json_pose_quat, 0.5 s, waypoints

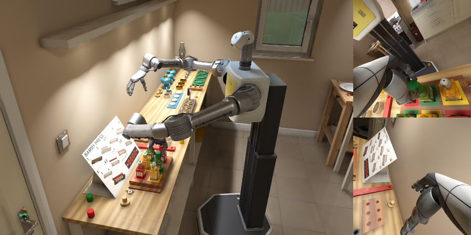R 682 -335 1163, 0 0 -100, 88 48 0, 104, tips 9 -10 133, 25 112 135, 6 113 135, -11 113 131. L 546 160 996, 0 -1 -100, 99 10 0, 23, tips 15 -29 134, 26 -68 135, 6 -69 135, -11 -46 60. Base. Camera 507 1441 1915, -4 -88 -48, -100 5 0
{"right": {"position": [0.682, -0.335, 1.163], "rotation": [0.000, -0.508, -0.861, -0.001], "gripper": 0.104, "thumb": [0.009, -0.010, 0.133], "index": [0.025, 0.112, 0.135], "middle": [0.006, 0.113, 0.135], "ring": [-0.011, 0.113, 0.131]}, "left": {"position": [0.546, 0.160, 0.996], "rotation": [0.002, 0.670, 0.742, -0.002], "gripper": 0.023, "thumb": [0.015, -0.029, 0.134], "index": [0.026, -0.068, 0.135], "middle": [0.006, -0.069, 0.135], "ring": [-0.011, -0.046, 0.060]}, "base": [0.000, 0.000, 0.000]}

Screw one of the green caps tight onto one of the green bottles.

{"right": {"position": [0.682, -0.334, 1.164]}, "left": {"rotation": [0.001, 0.864, 0.503, 0.000], "gripper": 0.008, "thumb": [0.016, -0.055, 0.125], "index": [0.024, -0.054, 0.130], "middle": [0.006, -0.055, 0.129], "ring": [-0.011, -0.046, 0.061]}}
